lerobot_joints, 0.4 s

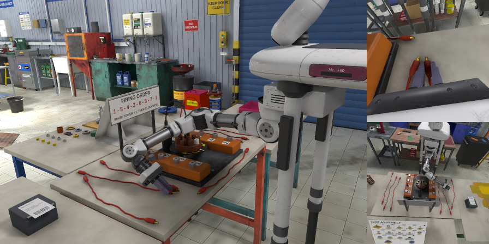R joints 5 85 -104 80 131 -105 57, 554 275 15, -75 -25 -62, -32 95 0, 16. Torso joints 622. Base. Camera -256 992 662, 67 -68 -31, -72 -69 -4
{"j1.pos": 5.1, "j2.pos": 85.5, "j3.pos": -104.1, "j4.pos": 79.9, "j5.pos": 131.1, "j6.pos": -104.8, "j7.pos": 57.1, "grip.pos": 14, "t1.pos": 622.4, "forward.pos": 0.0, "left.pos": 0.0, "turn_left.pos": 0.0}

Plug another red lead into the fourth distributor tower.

{"j1.pos": 7.9, "j2.pos": 90.2, "j3.pos": -100.9, "j4.pos": 85.7, "j5.pos": 130.7, "j6.pos": -103.8, "j7.pos": 61.2, "grip.pos": 0, "t1.pos": 622.5, "forward.pos": 0.1, "left.pos": -0.1, "turn_left.pos": 0.0}
